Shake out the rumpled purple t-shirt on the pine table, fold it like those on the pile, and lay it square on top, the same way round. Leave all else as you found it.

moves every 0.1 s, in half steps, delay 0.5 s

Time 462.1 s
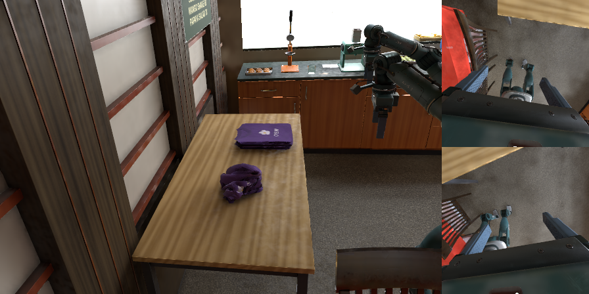C528 R654628628500600500526500597110e721607632 L620628510500600501526499597110e650602445

B531470505
R500500500 B533468505
B535466506
B535465506
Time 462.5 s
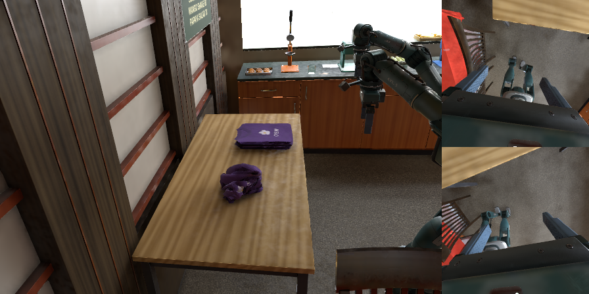C528 R646628638500600500525500597110e714607642 L614628520500600500525499597110e644602455

B537463507
B538462507
B537463506
B537463506
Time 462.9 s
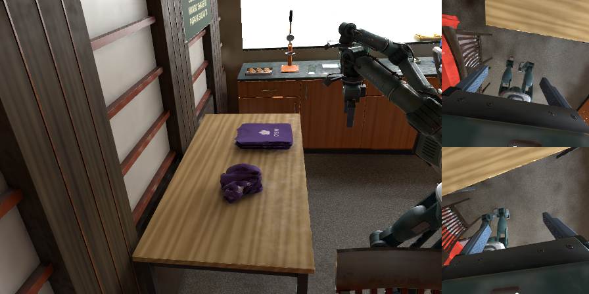C528 R634628654500600500523500597110e702607658 L603629535500600500523499597110e635602470

B537464506
B537464506
B535465506
B533467506
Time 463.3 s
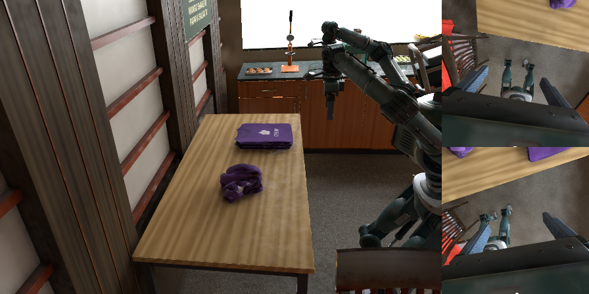C528 R619629672500600500521500598110e687607678 L591629553500600500521500598110e625602488

R501498498502500501500 B531469506
B529471505
B527474505
B524477504
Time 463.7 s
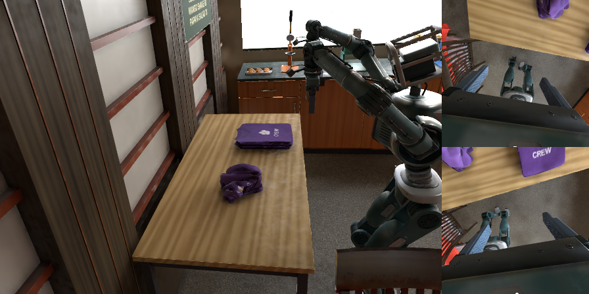C528 R605629690500600500519500598110e673607697 L578629570500600500519500598110e613602506

R500500500 B520480503
B517483503
B514486503
B510490502
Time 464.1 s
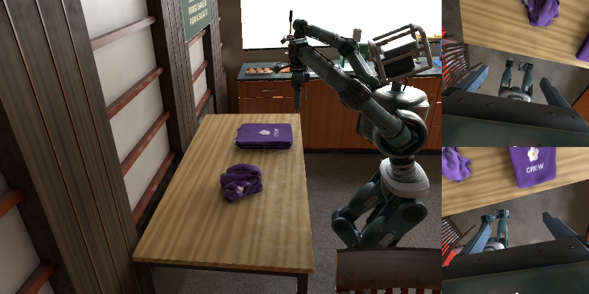C528 R592628704500600500518500598110e659607713 L568629584500600500518500598110e604602521

B506494501
hold
hold
hold
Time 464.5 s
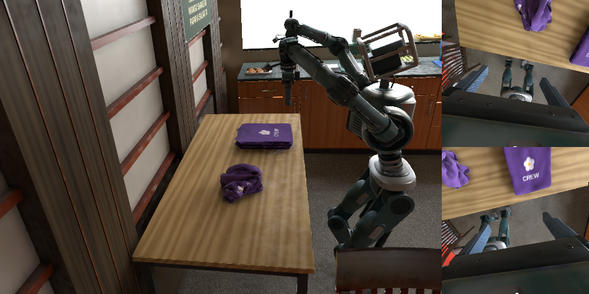C528 R584628713500600500516500599110e650607724 L561629593500600500517500599110e597602531

hold
hold
L481536492502510501500
L461574482503518505500
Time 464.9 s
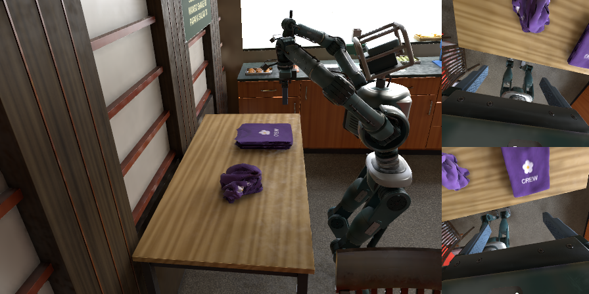C528 R582628716500600500516500599110e647607727 L559629595500600500516500599110e595602535

L452588477503522505500
L452586480503522505500e482540471
L454584481503522505500e485538473
L455584480502522507500
L455582480502522507500
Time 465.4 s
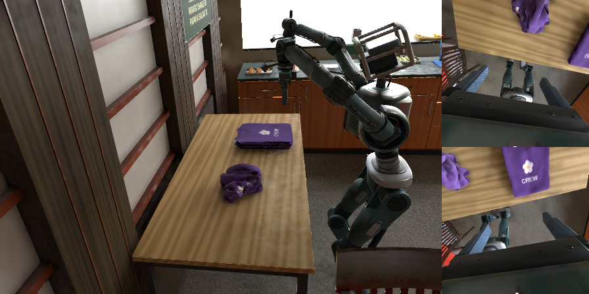C528 R582628716500600500516500599110e647607727 L558631595500600501519499598110e594603533

L455582480503522505500
L455582480503522505500
L454586481503522505500e490540484
L454584481503520505500
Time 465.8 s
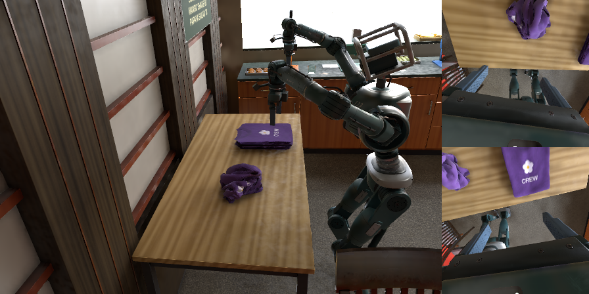C528 R582628716500600500516500599110e647607727 L547651590496600504536498593110e589613526

L455584480503522505500
L455584480504522508500
L454584481504522508500
L454584481503522505500e489540501
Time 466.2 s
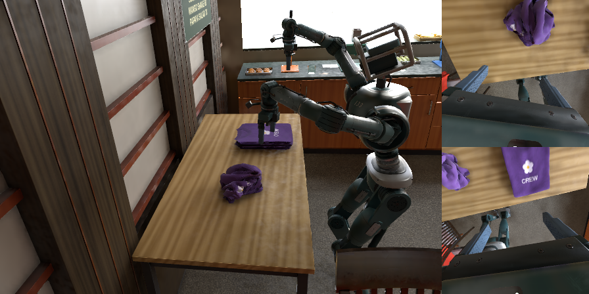C528 R582628716500600500516500599110e647607727 L537670585493600507552498586110e585624521

L455584480503520505500e489540504
L455584480502520507500e489542507
L458578482502520507500
L475546490502514504500
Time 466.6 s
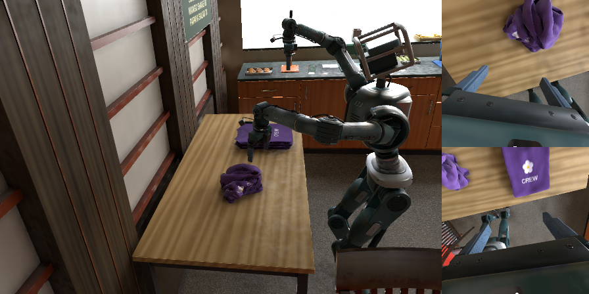C528 R582628716500600500516500599110e647607727 L527688581490599511565498576110e583633519

L492514497
hold
hold
L486528514502508501500
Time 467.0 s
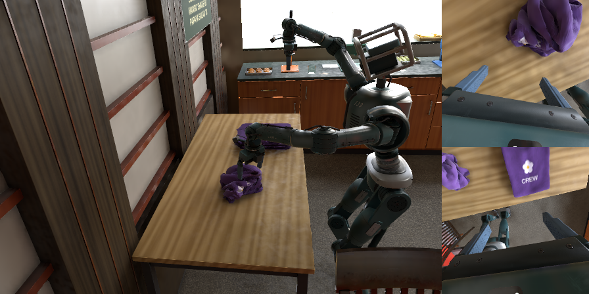C528 R582628716500600500516500599110e647607727 L517708576488598515577499564110e580643520

L472556532504518501500
L468568538504522501500
L468566538505522504500
L469566537505522504500
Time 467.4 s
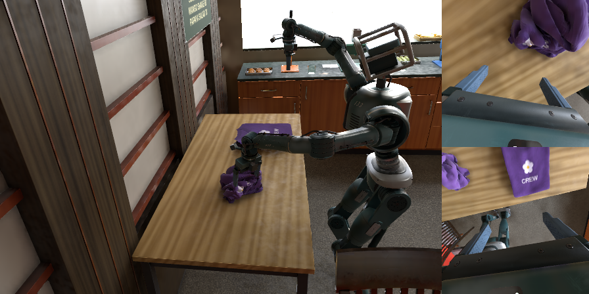C528 R582628716500600500516500599110e647607727 L513714575488598517581500559110e579647521

L470564535505520504500
L479558527502512501500
L489550517
L493546512
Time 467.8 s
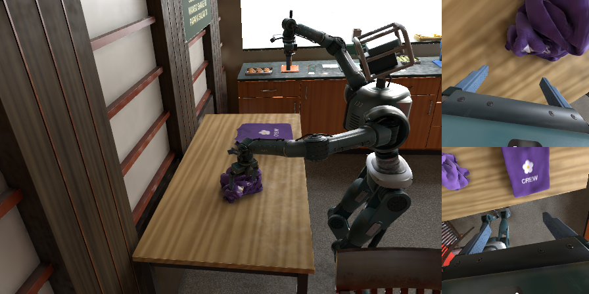C528 R582628716500600500516500599110e647607727 L508723581489597520587499549110e576654529

L494544511500500503500
L493544512
L494542511500500500500
L497528508
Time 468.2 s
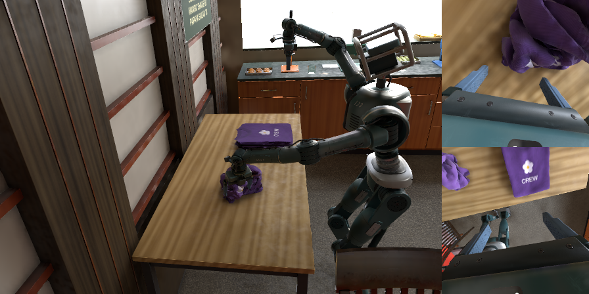C528 R582628716500600500516500599110e647607727 L502738588491597524593499537110e573665543

hold
hold
hold
hold
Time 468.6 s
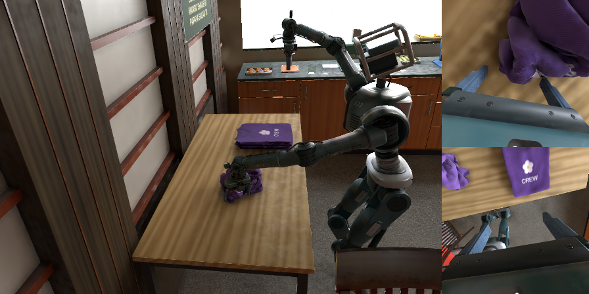C528 R582628715500600500516500599110e647607727 L501748590490597524593500537110e574672552

L500500500500500500460
L500500500500500500460
L500500500500500500460
L500500500500500500460
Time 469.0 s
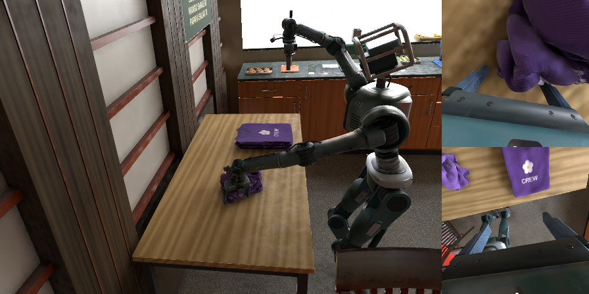C528 R582628715500600500516500599110e647607727 L501751591491597524593500537110e574675557

L500500500500500500460
L500500500500500500460
L500500500500500500460
L500500500500500500490
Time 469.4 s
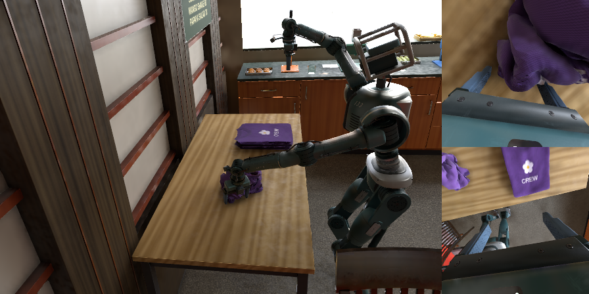C528 R582628716500600500516500599110e647607727 L501751591491597524593500537093e574675557

L500500500500500500490
L500500500500500500490
L500500500500500500490
L500500500500500500490
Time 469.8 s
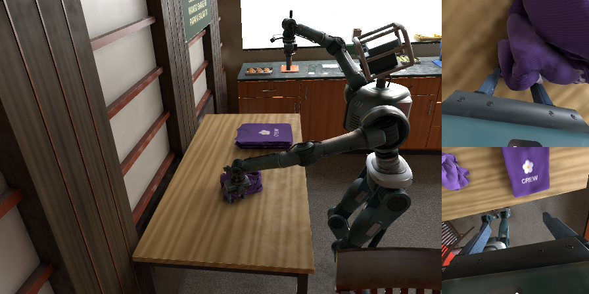C528 R582628716500600500516500599110e647607727 L501751591491597524593500537057e574675557

L500500500500500500490
L500500500500500500490
L500500500500500500490
L500500500500500500491
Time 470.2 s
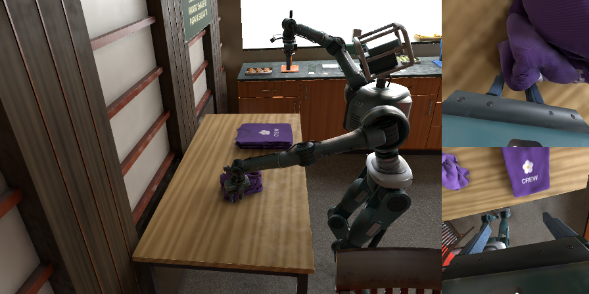C528 R582628716500600500516500599110e647607727 L501751591491597524593500537035e574675557

L500500500500500500492
hold
hold
hold
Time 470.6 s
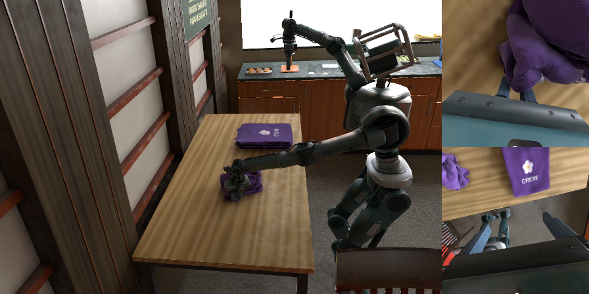C528 R582628716500600500516500599110e647607727 L501751591491597524593500537016e574675557

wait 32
R499498494499496504500 L505474507503496502500e492472455
R500494490500490510500 L511448511505490504500
R501490486501488511500 L515434510508488503500
R501490486500486513500 L514428514508488503500
R498492486500486513500 L513426515508486503500
R498492486500486513500 L515426517509486505500e505448455
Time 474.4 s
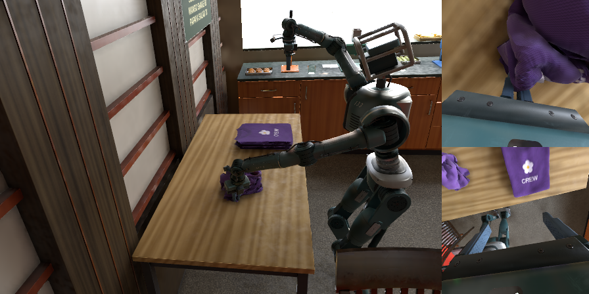C528 R582628716500600500516500599110e647607727 L501751591491597524593500537007e574675557

R500490484502486514500 L516426515509488505500
R502490484502486514500 L514428514508488503500
R501492486500486513500 L514428514508486503500
R500492484497486513500 L513426515508486503500
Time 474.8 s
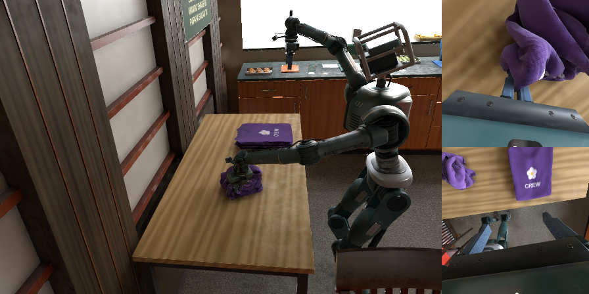C528 R582627713492600500507501600110e650607728 L503738594486595528590501544007e573664542

R500490484497486513500 L513422513511488506500e511460473
R500488484497486513500 L513418510511490509500e516456470
R501488483497486513500 L512416507511490511500e516462470
R501488483494486513500 L511412509513490513500e518462471
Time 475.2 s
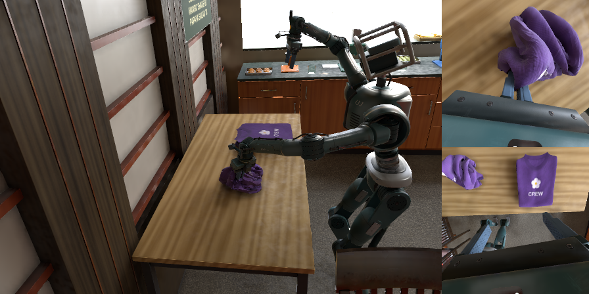C528 R582625709481598499496500600110e653608730 L507721597479593532585501553007e574654533

R501488483494486513500e504516511 L511414509511490511500e518464474
R501488483494486513500e501516511 L511414509511488511500e517466478
R501488483496486512500e503514510 L509414507513488513500e519466479
R501488483496486512500e501514508 L511414506513490513500e519468482
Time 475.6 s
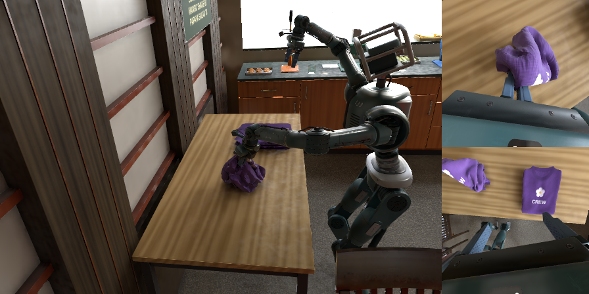C528 R581622706471596495486501599110e655611732 L510704600471589536579501561007e577645527

R499488482494486513500e500518510 L512414507511490511500e517470485
R501488483494486513500e500518510 L511412509511490511500e517470488
R502488484494486513500 L509412507513490513500e517470491
R501488483494486513500 L511412506513488513500e517472491
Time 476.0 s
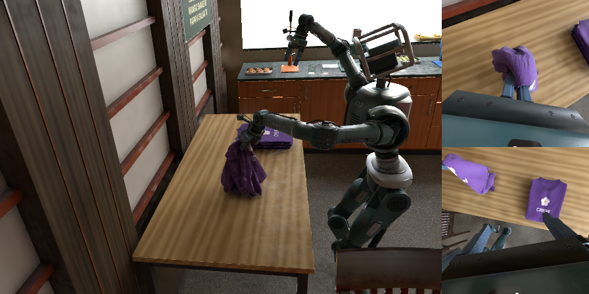C528 R582620702462592488475502597110e657613734 L512685602460582540573502568007e581637521

R500488480497486513500e499514507 L512412507511488511500e515472494
R500488480497486513500e484524510 L512414507511490511500e515470497
R501488483494486513500e473534512 L511414506513490513500e517470498
R502488484494486513500e467538510 L511412506513490513500
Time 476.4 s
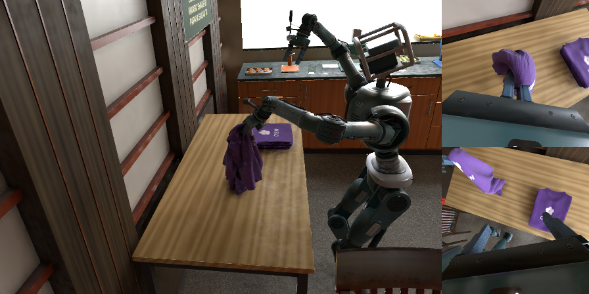C528 R582617698455587481464502593110e657617736 L515665604449574544567503574007e585629517

R501486483493488512500e467536507 L512412504511490511500
R500486480491488511500e473528505 L510410500509492512500
R502486478491488511500e480522502 L508414499506494512500
R503486477491488511500e480524502 L508412499507496513500
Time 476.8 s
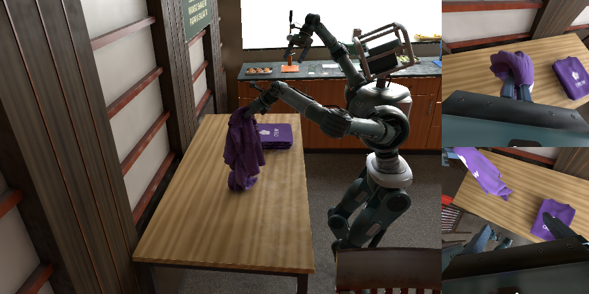C528 R582614694448581473454501589110e656621737 L517646605438565545560502580007e589623516

R503486477490488510500e479522501 L510412497507496513500
R502486478490488510500e482520501 L510414497507494513500
R503486480490488510500e480522500 L508414499509494512500
R503486480490490510500e474524497 L508414499507494511500
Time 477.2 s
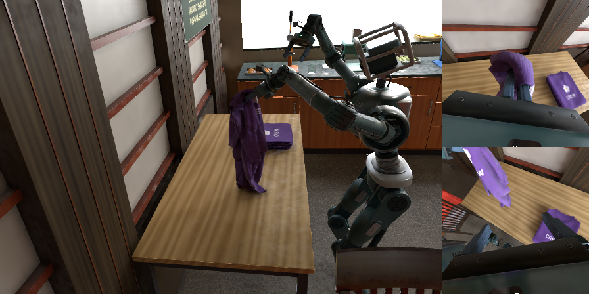C528 R582611690444574464446501584110e649628739 L520626606430555545554500584007e592616516

R503486480491490511500e472524496 L510414497506494512500
R502488478491488511500e471526495 L510410497507494513500
R503486480490488510500e474524495 L510412497507494513500
R503486480490488510500e471524492 L508412499507496513500
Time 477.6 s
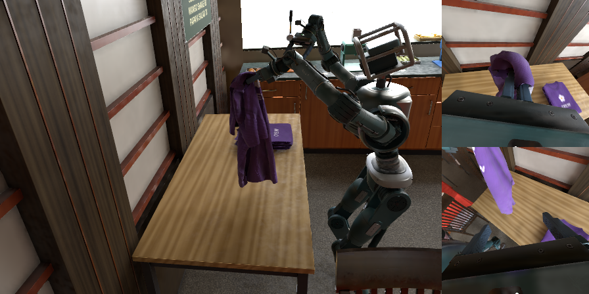C528 R583608685442567453439502579110e645633739 L522607605423545545551501586007e595611518

R503486480491488511500e467524490 L510412497507496513500
R503486480491490511500e469522488 L510412497507494513500
R503486480491490511500e466524486 L510412497507494513500
R503486480490488510500e467520484 L510412497507494513500
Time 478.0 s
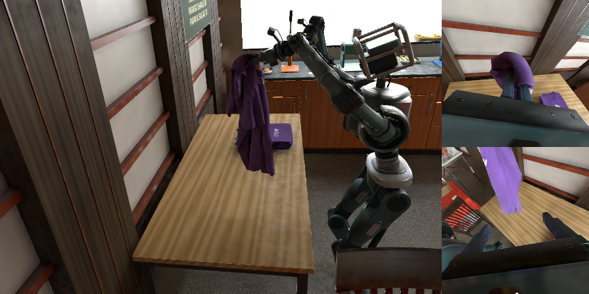C528 R584605681441558444432502573110e639638738 L524587605417536544547501588007e598605522

R501490486492492507500e473518486 L507436498505494509500
Re489506494 L504472498503498505500
hold
hold
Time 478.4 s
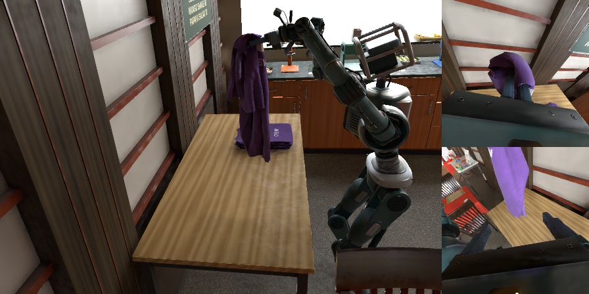C528 R584601676442549435426501567110e632643736 L526568604413525542543500590007e601599527

hold
hold
hold
L500500500
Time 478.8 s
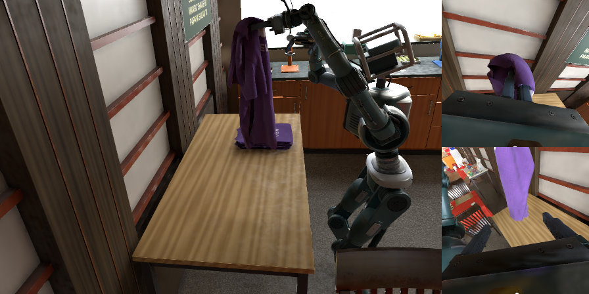C528 R585599673443542430422500563110e627646734 L528555604410518540541500591007e604595532

hold
hold
hold
hold
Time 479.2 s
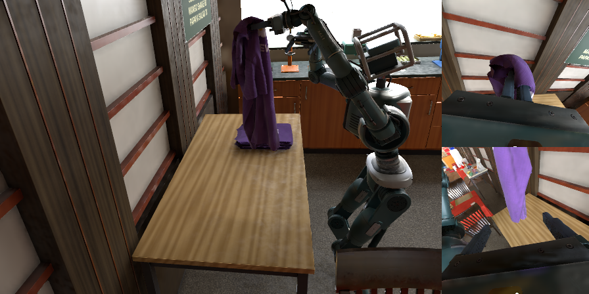C528 R585599673443543430422500563110e627646734 L527555604410517540541500591007e604595532

hold
hold
hold
hold
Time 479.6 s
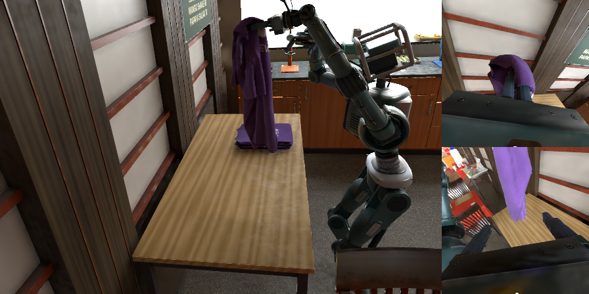C528 R585599673443543430422500563110e627646734 L527555604410517540541500591007e604595532

hold
hold
hold
hold
